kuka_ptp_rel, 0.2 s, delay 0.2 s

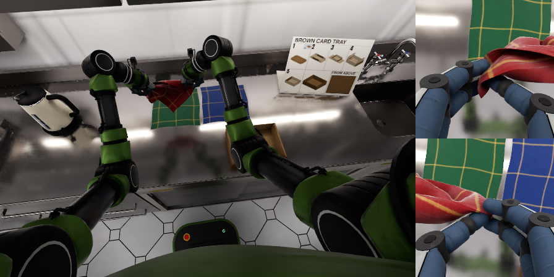R joints -11 34 89 41 -97 97, 694 -30 284, 38 8 -92, 17 -98 -2, 0, tips 0 -3 144, 12 7 144, -12 4 147. L joints 3 30 95 44 -103 93, 687 168 277, 38 -3 -92, -7 -100 0, 0, tips 0 8 144, 12 -3 147, -12 -3 146. Torso joints 785. Base. Camera 101 -9 873, 48 -7 -88, -15 -99 0

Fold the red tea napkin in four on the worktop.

R: PTP_REL {A1 -0.10, A2 0.43, A3 -0.20, A4 -0.21, A5 0.22, A6 -0.24}
L: PTP_REL {A1 0.16, A2 0.68, A3 -0.61, A4 0.40, A5 0.31, A6 -0.53}
